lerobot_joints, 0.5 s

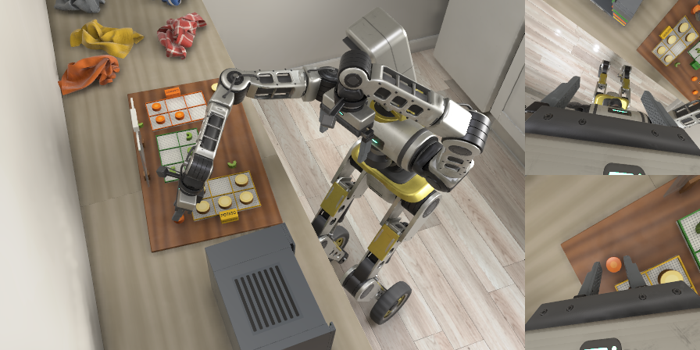R joints 104 29 -110 71 82 -77 -98, 613 -246 56, 30 -26 -92, -65 -76 0, 40. L joints 159 15 -114 66 -28 115 -129, 330 88 429, 0 0 -100, 0 -100 0, 110. Torso joints 336. Base. Camera 997 606 1330, -40 -48 -78, -77 64 0
{"right_j1.pos": 103.5, "right_j2.pos": 29.4, "right_j3.pos": -110.4, "right_j4.pos": 70.6, "right_j5.pos": 82.2, "right_j6.pos": -77.4, "right_j7.pos": -97.5, "right_grip.pos": 36, "left_j1.pos": 158.6, "left_j2.pos": 14.5, "left_j3.pos": -113.9, "left_j4.pos": 65.9, "left_j5.pos": -28.3, "left_j6.pos": 115.3, "left_j7.pos": -128.7, "left_grip.pos": 100, "t1.pos": 335.9, "forward.pos": 0.0, "left.pos": 0.0, "turn_left.pos": 0.0}

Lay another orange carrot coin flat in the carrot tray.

{"right_j1.pos": 102.6, "right_j2.pos": 29.1, "right_j3.pos": -112.6, "right_j4.pos": 70.8, "right_j5.pos": 81.9, "right_j6.pos": -74.7, "right_j7.pos": -96.2, "right_grip.pos": 36, "left_j1.pos": 158.5, "left_j2.pos": 14.6, "left_j3.pos": -113.9, "left_j4.pos": 66.2, "left_j5.pos": -28.3, "left_j6.pos": 115.1, "left_j7.pos": -128.6, "left_grip.pos": 100, "t1.pos": 336.9, "forward.pos": -0.2, "left.pos": 0.0, "turn_left.pos": 0.0}
